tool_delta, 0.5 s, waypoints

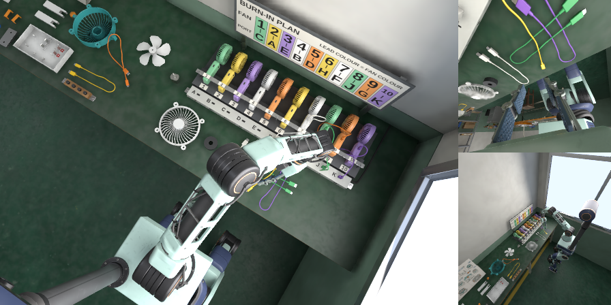R 92 1119 150, -58 79 -21, 50 13 -86, 49. Base. Camera 1232, -1 98 20, 100 1 0

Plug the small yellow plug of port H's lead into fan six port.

R507501541493468514499 B500500500
